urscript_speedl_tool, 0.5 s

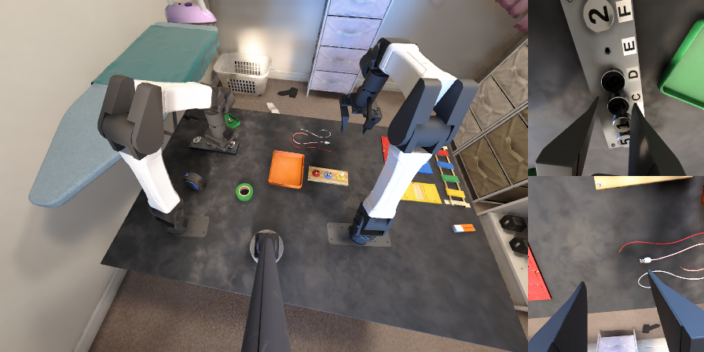R 324 501 477, -1 100 1, -100 -1 8, 75. L -196 594 500, 1 100 2, 54 -2 84, 41. Camera 1368, 0 87 50, 100 0 0

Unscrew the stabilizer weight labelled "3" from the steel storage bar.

speedl(in_tool([0.000, 0.000, 0.000, 0.00, 0.00, 0.00]), a=5) # right
rq_move(0) # right
speedl(in_tool([-0.003, 0.006, 0.001, 0.00, 0.00, 0.47]), a=5) # left
rq_move(124) # left
